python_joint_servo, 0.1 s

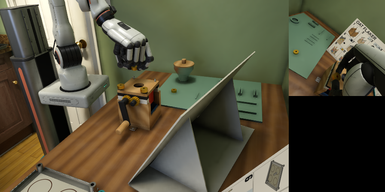R joints 39 -7 113 13 52 -59, 507 -250 173, 1 1 -100, 99 -15 1, 9, tips 24 44 154, 25 86 156, 9 64 89, -15 60 80, -31 59 73. Torso joints 409. Base. Camera 763 -973 463, -26 85 -46, 96 27 -6
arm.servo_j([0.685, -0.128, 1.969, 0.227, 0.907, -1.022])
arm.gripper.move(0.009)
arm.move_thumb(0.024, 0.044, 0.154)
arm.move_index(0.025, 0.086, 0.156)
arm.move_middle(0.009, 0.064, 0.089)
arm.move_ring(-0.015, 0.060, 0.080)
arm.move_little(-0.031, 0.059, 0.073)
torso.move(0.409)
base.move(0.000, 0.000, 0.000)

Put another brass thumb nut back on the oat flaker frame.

arm.servo_j([0.695, -0.121, 1.982, 0.231, 0.895, -1.035])
arm.gripper.move(0.000)
arm.move_thumb(0.025, 0.050, 0.152)
arm.move_index(0.026, 0.080, 0.153)
arm.move_ring(-0.014, 0.060, 0.080)
